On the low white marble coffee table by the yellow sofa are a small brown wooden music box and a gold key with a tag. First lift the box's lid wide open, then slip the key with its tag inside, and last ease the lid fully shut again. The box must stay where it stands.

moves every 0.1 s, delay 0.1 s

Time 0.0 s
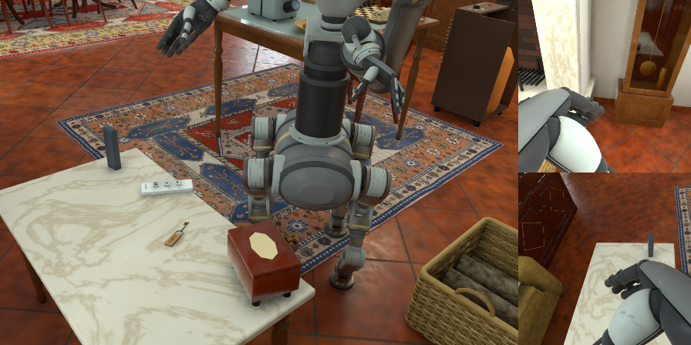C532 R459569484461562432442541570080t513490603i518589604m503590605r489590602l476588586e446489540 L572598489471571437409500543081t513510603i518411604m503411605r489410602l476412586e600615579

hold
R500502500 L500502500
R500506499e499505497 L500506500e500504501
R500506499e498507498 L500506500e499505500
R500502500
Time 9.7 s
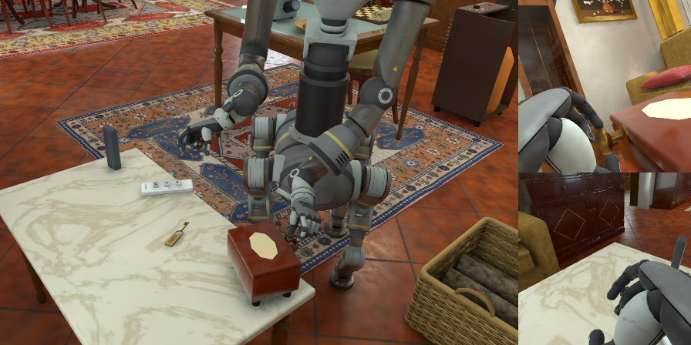C532 R463650511473572436408500539023t513514590i513564591m506537562r492534556l482533550e502609608 L531679460474569433469560574019t514483590i514439591m505464562r492466555l482467550e586611535

Lt500499500i500501500m500499500r500500501l501500500
Lt501496500i501504500m500500501r500500501
Lt501497501i500503501l500500501
Lt500496501
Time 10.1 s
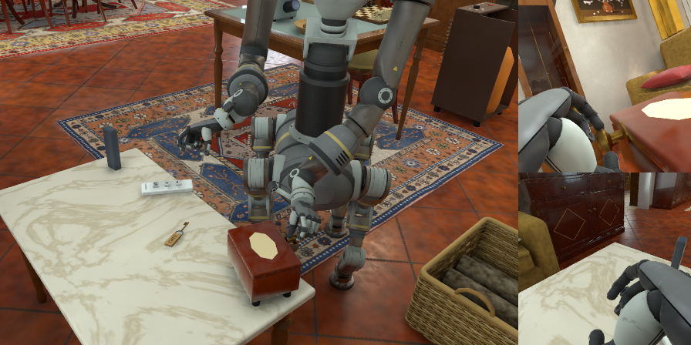C532 R463650511473572436408500539023t513514590i513564591m506537562r492534556l482533550e502609608 L531679460474569433469560574015t514480590i514442591m505463562r492466555l482467550e586611535

Lt500497500i500500501
Lt500500499i501502499l500500499
Lt500498498i501505498m500500498r500500498l501500498
Lt500496498i501507497m500500497
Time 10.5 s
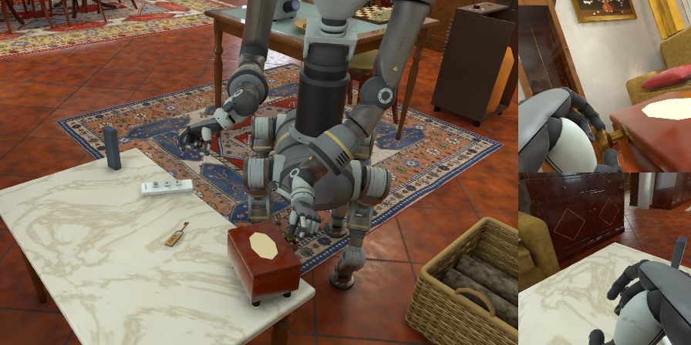C532 R463650511473572436408500539023t513514590i513564591m506537562r492534556l482533550e502609608 L531679460474569433470560574012t514478590i515443592m505463562r492466556l482467550e586611535

L500499500r500500497l501500498
L499493500501503499500t501494499i501507498m500500497l501500498
L498486499502507498500m500500497r500500498e531503492
L497479498502510498500i501507498r500500498l500500498e539502488
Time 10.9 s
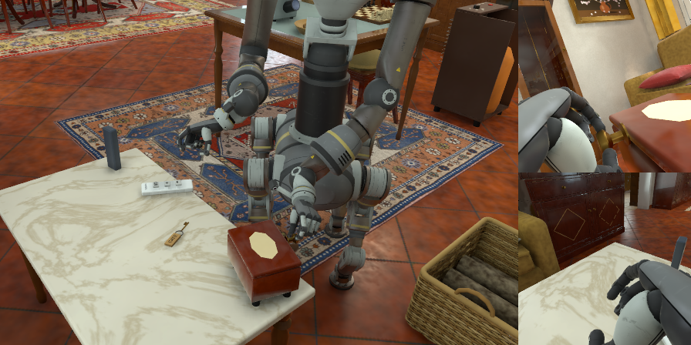C532 R463650511473572436408500539023t513514590i513564591m506537562r492534556l482533550e502609608 L531678460473570434472560575011t514478590i515445591m505463559r492467553l483467547e589612535

L494474497503512497500m500500497r500500498l500500498e539500489
L491470496506514497500i501506498r500500498e535497488
L487467494507515498500t501496498i501504498m500500498r500500498l500500498
L484469493509515498500t501497499i500503499m500499498r500499498l500499499
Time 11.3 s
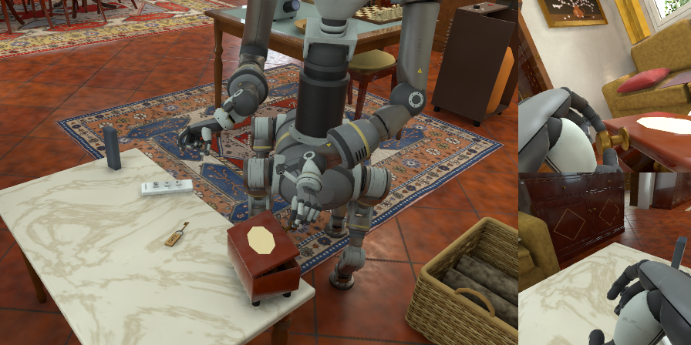C532 R463650511473572436408500539023t513514590i513564591m506537562r492534556l482533550e502609608 L527666459464576445490555583010t514477591i515446592m505463555r492467550l482467545e605612530

L481472492510515498500t501498499i500502499m500499500r500499499
L478473490511514499500t501499500m500500502r500498501l500499501e507485472
L476476489513512499500m500501503r500499502l500500502e499480467
L474479488515511500500m500501503e492477466
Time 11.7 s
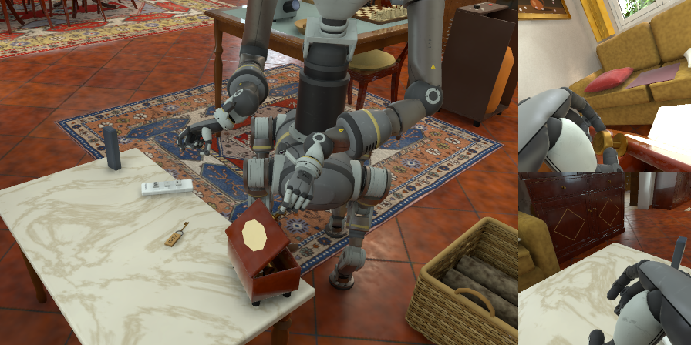C532 R463650511473572436408500539023t513514590i513564591m506537562r492534556l482533550e502609608 L519654456456583466509542591011t514477590i514445592m505463556r492465550l482466545e612607521

L472482488515510500500i500502500r500501502l500500502e485475467
L471487487516508500500m500500502l500500501e478473468
L470490487517506500500t500499500e472472471
L471493487517504500500r500500501l500501501e469473476
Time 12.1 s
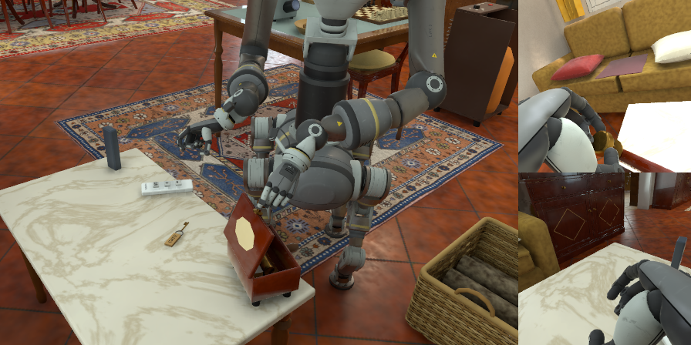C532 R463650511473572436408500539023t513514590i513564591m506537562r492534556l482533550e502609608 L506647451453588492522520595011t515478591i514445592m505464558r492466552l482466547e606597507

L473497488515502501500t499500499i500501499m500500501e467475482
L476499490513501501500r500500501e467479489
L480501491512500501500m500500502l501500501
L484502493510500500500t500498499i501502499m500500501
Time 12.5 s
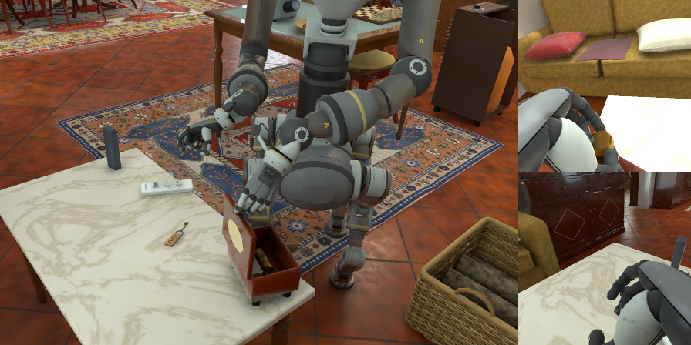C532 R463650511473572436408500539023t513514590i513564591m506537562r492534556l482533550e502609608 L495645447451587512525500597011t515478590i514445591m505464559r492466553l482467548e592586499

L488502495507500500500t500496499i500504499m500500499r500500499l500499499
L493501497504499500500t500495499i501505499m500500498r500500498l500500498
Lm500500497l500500498
Lt500497499i501503499r500500498l500500498
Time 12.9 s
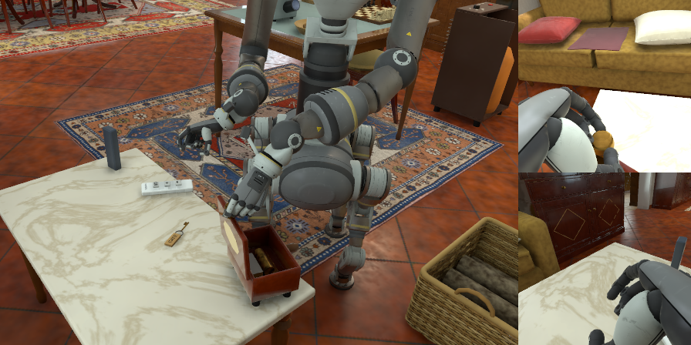C532 R463650511473572436408500539023t513514590i513564591m506537562r492534556l482533550e502609608 L491646446451585520524491597010t515478590i515446591m505464558r492466552l482467547e582582498

Lt500498499i500502499m500499498r499499498
Lm500499500r500499499
Lt500499500i500501500m500500501r500500501l500500501
Lt500501500i501500500
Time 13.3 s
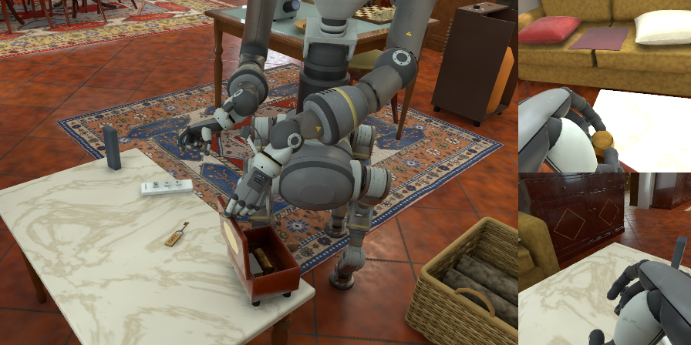C532 R463650511473572436408500539023t513514590i513564591m506537562r492534556l482533550e502609608 L491646446451585520524491597010t515477591i515446592m505463556r492465550l482467545e582582499

Li501500500
Lt500502500i500499500
hold
Lt499504500i499497499
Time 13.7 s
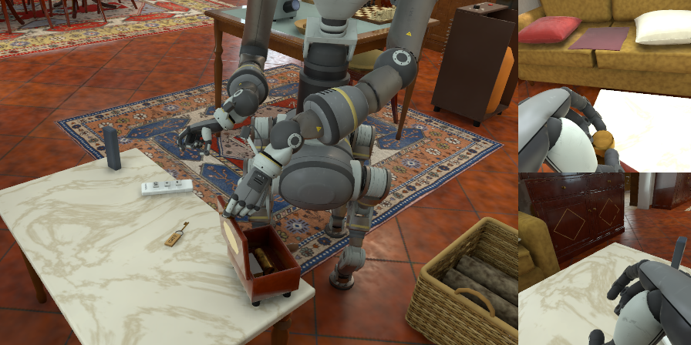C532 R463650511473572436408500539023t513514590i513564591m506537562r492534556l482533550e502609608 L491646445451585520524491597012t515479591i515444592m505463557r492466551l482467547e582582499

Lt499507500i499492499m500500501r500500501l500500501
Lt499505500m500500503r500500502
Li499495500m500500504r500501502l500500501
L500498500m500500504r500500502l500500501
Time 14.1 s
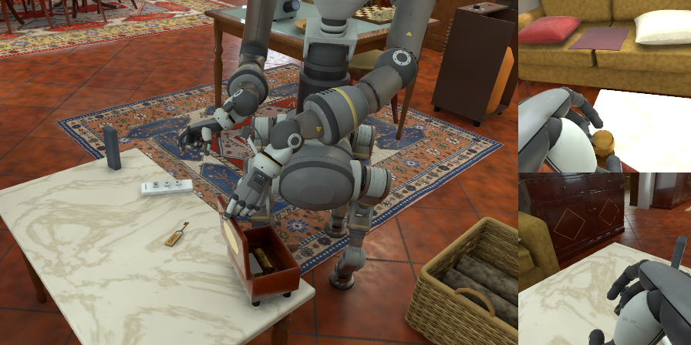C532 R463650511473572436408500539023t513514590i513564591m506537562r492534556l482533550e502609608 L491646445451585520524491597022t514485591i514437591m505463559r492466553l482467547e582582499

L504486499r500500502l501501502
L510473498500499501500
L525469501500496503500l500500501e543498487
L539473506500493504500i500499500r500500501l500500501e558504491
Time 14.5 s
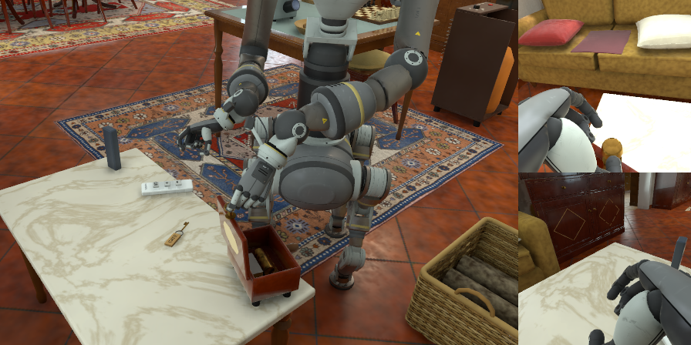C532 R463650511473572436408500539023t513514590i513564591m506537562r492534556l482533550e502609608 L494638445450584519523492597022t514485591i514437591m505463562r492466555l482468549e587581496

L552483511500489506500e567514503
L559492516501487508500e569521515
L562495518501486509500e567522525
R500502499 L562496518500485509500e562519532
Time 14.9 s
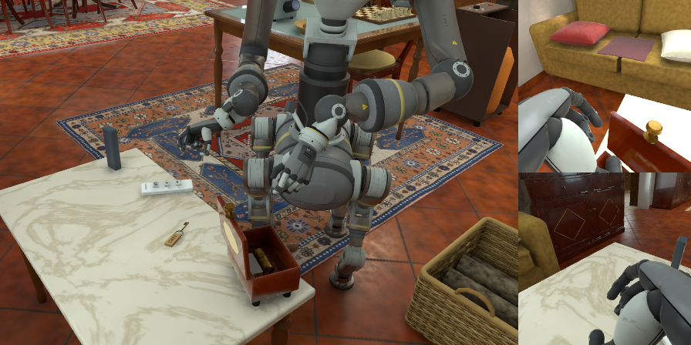C532 R463650511473572436408500539023t513514590i513564591m506537562r492534556l482533550e502609608 L517631450440579509506493600023t514485591i514436591m505463562r492466555l482468550e615586497

R498513494502500499500e484502491 L561497518500484510500e558516537
R496525489505500498500e469504482 L561497518501483510500e555512541
R494536484507500497500e471507473 L561498517501484510500e552508543
R493543482508500496500e485510468 L560497517500485509500e548502544
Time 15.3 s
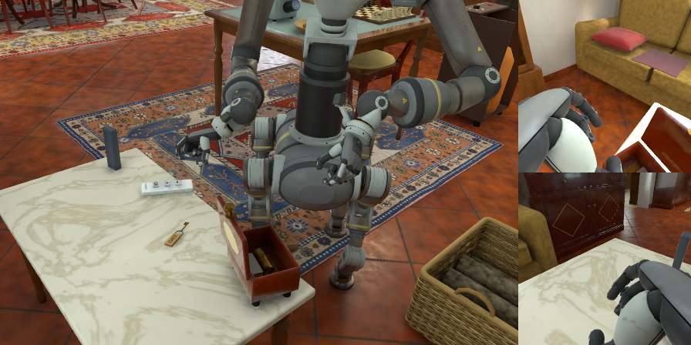C532 R461657508474575439408500539023t513514590i513564591m506537562r492534556l482533550e496610604 L543629458429570493483492598023t514485591i514436591m505463562r492466556l482468550e640593513

R493545481509500496500e495511465 L558497517500486508500e544497542
R493544481509500496500e498510464 L553497515500487507500e539491539
R494540483508500496500e499508466 L546498513501490506500
R495535486507500497500e500506469 L540498511500492505500
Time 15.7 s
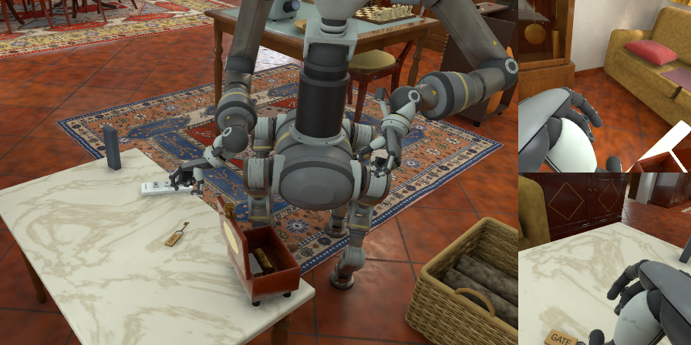C532 R459677500479584450408500539023t513514590i513564591m506537562r492534556l482533550e492615589 L567627464424561478464489593023t514485591i514436591m505463562r492466556l482468550e660591531

R496529489506500497500 L533499510500494504500
R497522491505500497500 L525499508500496503500
R498512495 L514499504500498501500
R500504498
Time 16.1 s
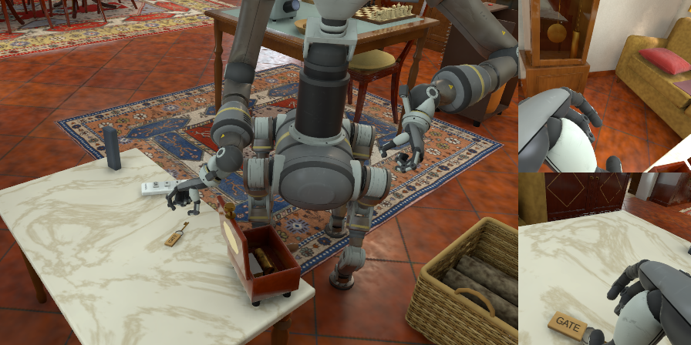C532 R457689496482588457408500539023t513514590i513564591m506537562r492534556l482533550e492617578 L580626468423557472458487590023t514485591i514436591m505463562r492466556l482468550e670586542

hold
R500500500
R499502500
R496510496
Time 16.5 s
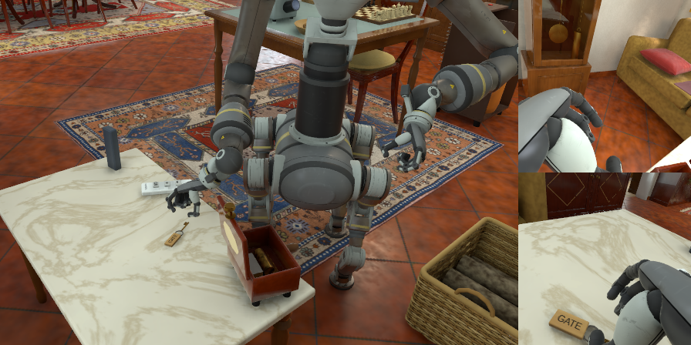C532 R457689495482588457408500539023t513514590i513564591m506537562r492534556l482533550e492617576 L580626468423557472458487590023t514485591i514436591m505463562r492466556l482468550e670585542

R494519491500499500500
R493523490
R493523491500499500500
R495521493
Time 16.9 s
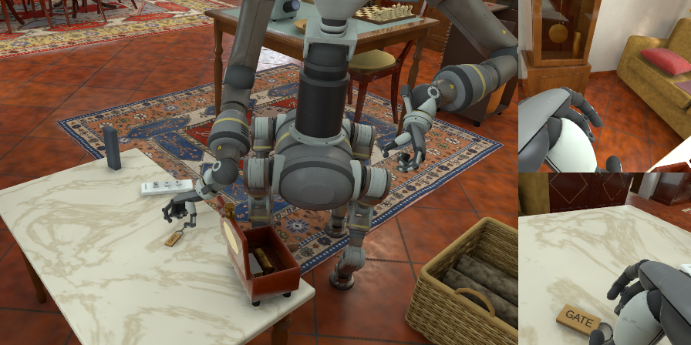C532 R454697492482588457408500538023t513514590i513564591m506537562r492534556l482533550e492617570 L580626468423558472458487590023t514485591i514436591m505463562r492466556l482468550e670585542

R496518495
R498514497
R499510498
R500505499
